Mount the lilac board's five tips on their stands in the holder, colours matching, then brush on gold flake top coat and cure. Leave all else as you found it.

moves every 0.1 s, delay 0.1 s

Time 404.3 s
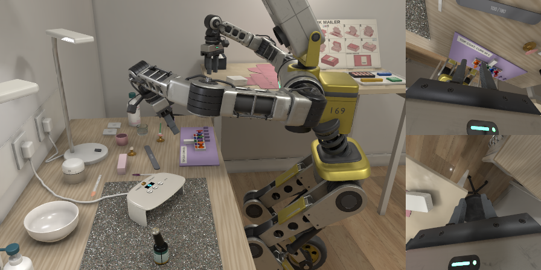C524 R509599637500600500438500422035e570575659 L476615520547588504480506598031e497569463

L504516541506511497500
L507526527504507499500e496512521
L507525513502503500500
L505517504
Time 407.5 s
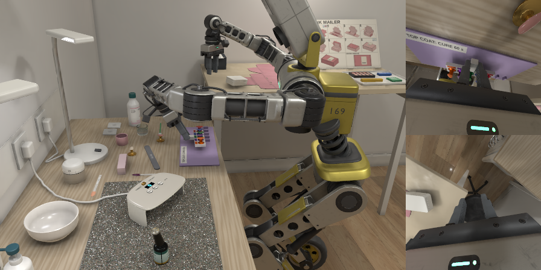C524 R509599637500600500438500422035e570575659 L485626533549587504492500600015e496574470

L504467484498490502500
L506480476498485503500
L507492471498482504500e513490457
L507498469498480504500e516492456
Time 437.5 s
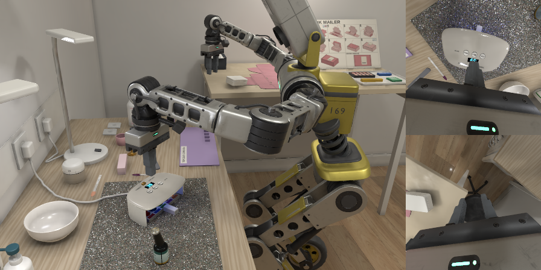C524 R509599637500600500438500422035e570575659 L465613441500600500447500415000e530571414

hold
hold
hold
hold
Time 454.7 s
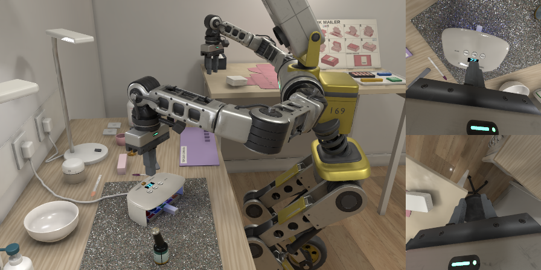C524 R509599637500600500438500422035e570575659 L465613441500600500447500415000e530571414

hold
hold
hold
hold
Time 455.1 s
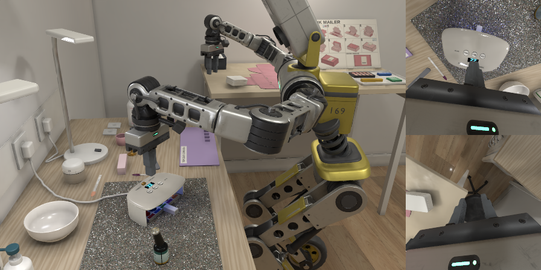C524 R509599637500600500438500422035e570575659 L465613441500600500447500415000e530571414

hold
hold
hold
hold
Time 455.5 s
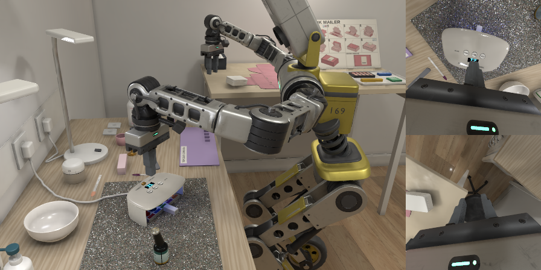C524 R509599637500600500438500422035e570575659 L465613441500600500447500415000e530571414

hold
hold
hold
hold
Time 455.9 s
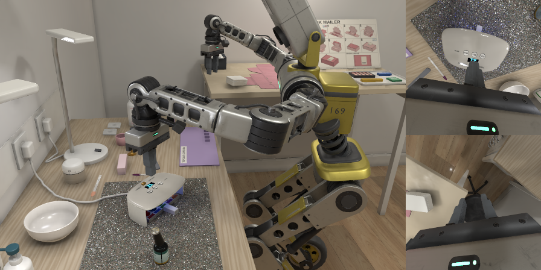C524 R509599637500600500438500422035e570575659 L465613441500600500447500415000e530571414

hold
hold
hold
hold
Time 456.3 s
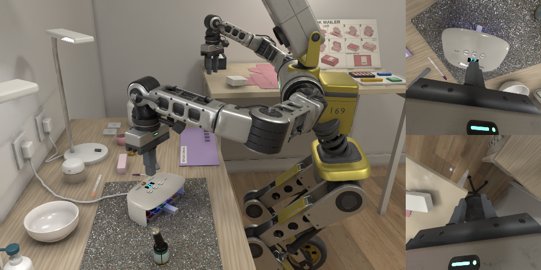C524 R509599637500600500438500422035e570575659 L465613441500600500447500415000e530571414

hold
hold
hold
hold
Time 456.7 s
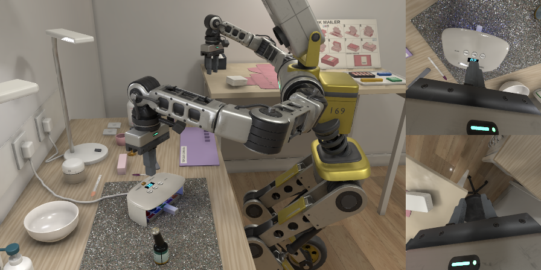C524 R509599637500600500438500422035e570575659 L465613441500600500447500415000e530571414

hold
hold
hold
hold
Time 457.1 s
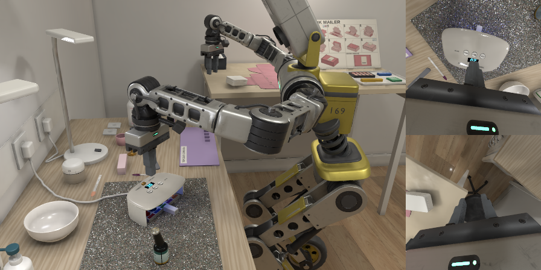C524 R509599637500600500438500422035e570575659 L465613441500600500447500415000e530571414

hold
hold
hold
hold
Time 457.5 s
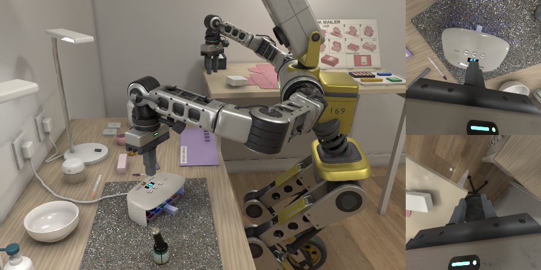C524 R509599637500600500438500422035e570575659 L465613441500600500447500415000e530571414

hold
hold
hold
hold
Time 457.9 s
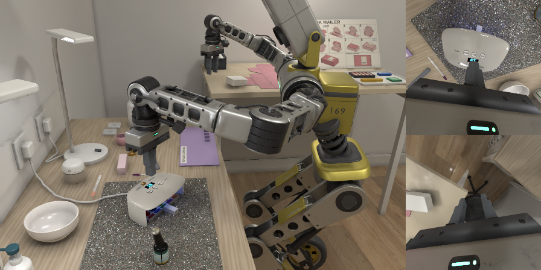C524 R509599637500600500438500422035e570575659 L465613441500600500447500415000e530571414

hold
hold
hold
hold
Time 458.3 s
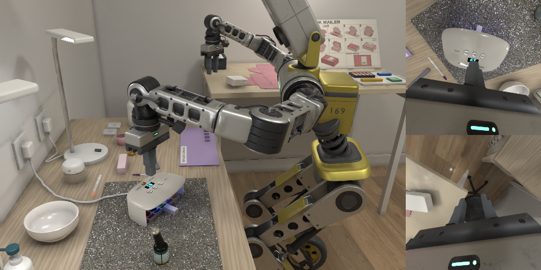C524 R509599637500600500438500422035e570575659 L465613441500600500447500415000e530571414

hold
hold
hold
hold
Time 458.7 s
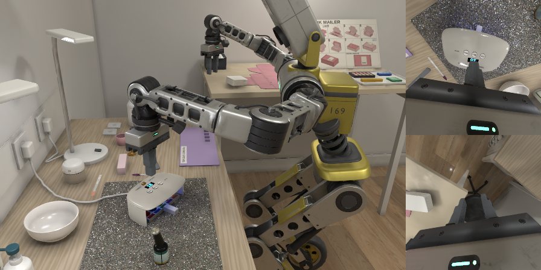C524 R509599637500600500438500422035e570575659 L465613441500600500447500415000e530571414

hold
hold
hold
hold
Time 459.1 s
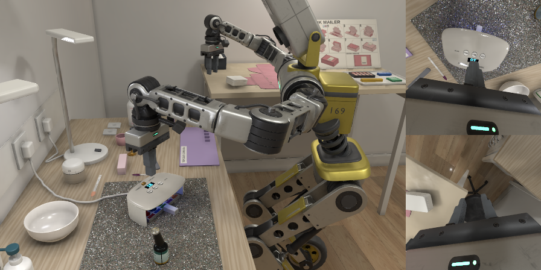C524 R509599637500600500438500422035e570575659 L465613441500600500447500415000e530571414

hold
hold
hold
hold
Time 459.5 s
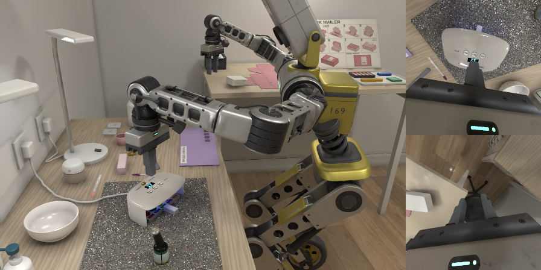C524 R509599637500600500438500422035e570575659 L465613441500600500447500415000e530571414

hold
hold
hold
hold
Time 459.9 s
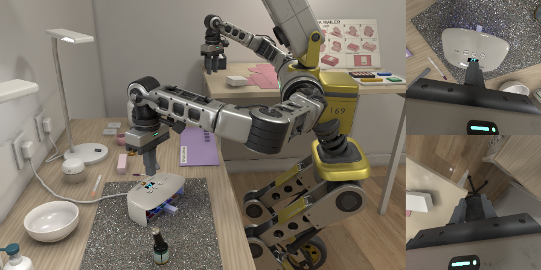C524 R509599637500600500438500422035e570575659 L465613441500600500447500415000e530571414

hold
hold
hold
hold
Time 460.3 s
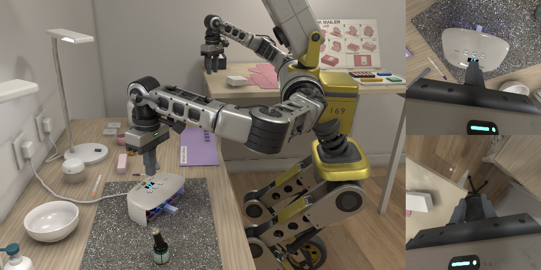C524 R509599637500600500438500422035e570575659 L465613441500600500447500415000e530571414

hold
hold
hold
hold
